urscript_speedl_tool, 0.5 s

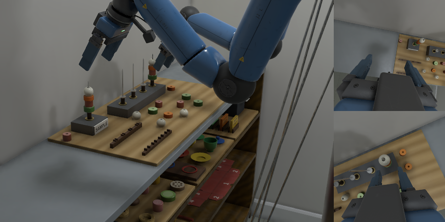R -6 518 1807, -41 86 30, 61 0 80, 47. L -169 344 1241, -45 87 21, 42 0 91, 94. Base. Camera 651, 1 36 93, 100 -2 0

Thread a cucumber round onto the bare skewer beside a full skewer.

speedl(in_tool([-0.181, 0.051, 0.022, 0.18, 0.12, -0.29]), a=5) # right
rq_move(128) # right
speedl(in_tool([0.000, 0.000, 0.000, 0.00, 0.00, 0.00]), a=5) # left
rq_move(0) # left
set_base([0.000, 0.000, 0.000])
